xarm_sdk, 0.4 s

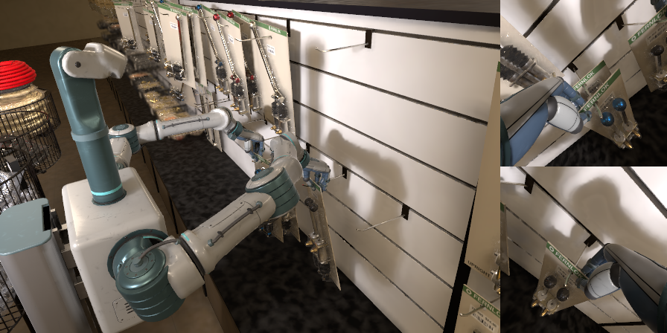R 675 128 922, 8 1 -100, 100 0 8, 0, tips 16 42 121, 21 55 121, 4 52 122, -13 49 118, -28 52 107. L 619 420 929, 9 -1 -100, -98 15 -9, 0, tips 18 -43 120, 21 -57 122, 5 -52 123, -12 -48 117, -28 -54 107. Camera 28 -730 1564, 39 80 -46, 88 -47 -8
right.set_servo_cartesian([675.1, 127.7, 922.4, 175.3, -0.6, 89.9])
right.set_gripper_position(0)
right.move_thumb(16.4, 42.4, 121.4)
right.move_index(20.8, 55.3, 121.2)
right.move_middle(4.5, 52.3, 121.8)
right.move_ring(-12.5, 48.6, 117.8)
right.move_little(-27.7, 51.5, 106.5)
left.set_servo_cartesian([619.0, 420.0, 929.0, -174.8, 0.0, -98.7])
left.set_gripper_position(0)
left.move_thumb(17.5, -43.4, 120.2)
left.move_index(20.9, -57.2, 121.5)
left.move_middle(5.0, -52.3, 122.9)
left.move_ring(-11.5, -48.2, 117.4)
left.move_little(-27.7, -54.1, 107.0)

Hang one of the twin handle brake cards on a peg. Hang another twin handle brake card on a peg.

right.set_servo_cartesian([630.7, 129.8, 943.4, 175.2, -0.9, 89.9])
right.set_gripper_position(4)
right.move_thumb(21.5, 77.7, 96.5)
right.move_index(19.5, 31.0, 110.1)
right.move_middle(4.9, 42.9, 116.9)
right.move_ring(-12.1, 47.1, 117.1)
right.move_little(-27.5, 52.3, 106.8)
left.set_servo_cartesian([576.0, 421.8, 951.2, -174.5, 0.0, -98.6])
left.move_thumb(19.5, -76.4, 99.2)
left.move_index(20.0, -37.2, 113.5)
left.move_middle(5.7, -36.4, 115.6)
left.move_ring(-11.7, -48.0, 117.3)
left.move_little(-27.7, -53.1, 107.0)
